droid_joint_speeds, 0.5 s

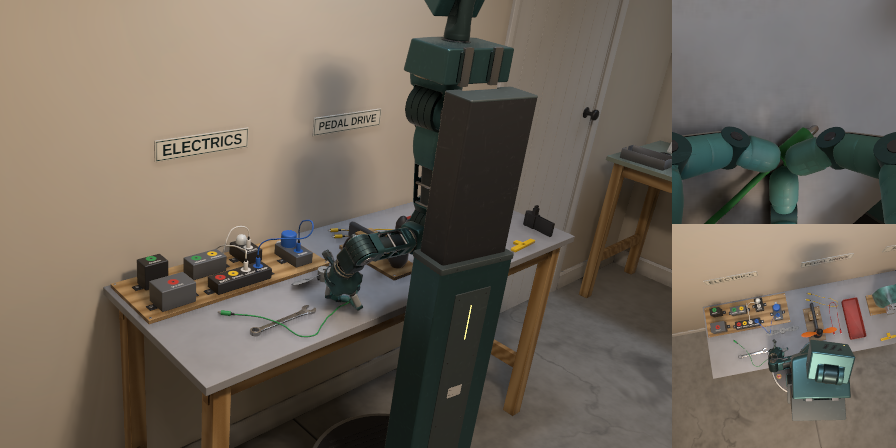R joints -101 -17 113 -35 -95 -148, 139 134 805, 23 -49 -84, -60 -75 27, 7, tips 0 -12 136, 9 5 134, -11 6 135. Torso joints 728. Base. Camera -1202 1118 1773, 76 -51 -41, -52 -85 9

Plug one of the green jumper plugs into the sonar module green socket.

[0.00, 0.00, 0.20, -0.02, -0.17, -0.12, 1.00, 0.000, 0.007, -0.003, -0.006, -0.003, -0.001, 0.006, -0.004, -0.002, 0.000, 0.000, 0.000, 0.000]
